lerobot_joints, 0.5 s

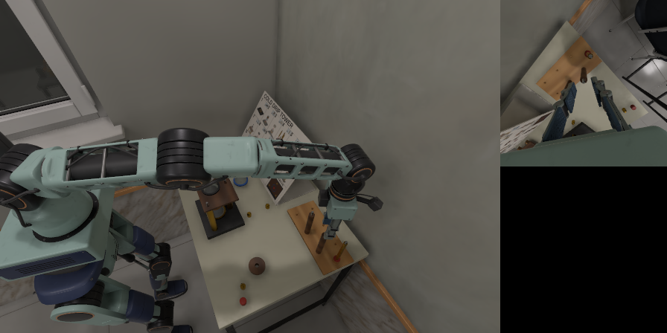R joints 20 74 29 41 -30 70 -160, 709 -124 191, 0 0 -100, -34 -94 0, 38. Torso joints 441. Base. Camera 424 -428 874, 12 66 -74, 97 -23 -4
{"j1.pos": 20.1, "j2.pos": 74.5, "j3.pos": 29.5, "j4.pos": 40.7, "j5.pos": -30.2, "j6.pos": 69.7, "j7.pos": -160.5, "grip.pos": 27, "t1.pos": 441.1, "forward.pos": 0.0, "left.pos": 0.0, "turn_left.pos": 0.0}

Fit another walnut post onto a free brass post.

{"j1.pos": 19.8, "j2.pos": 77.2, "j3.pos": 28.9, "j4.pos": 40.0, "j5.pos": -30.6, "j6.pos": 67.5, "j7.pos": -160.5, "grip.pos": 27, "t1.pos": 441.1, "forward.pos": 0.0, "left.pos": 0.0, "turn_left.pos": 0.0}
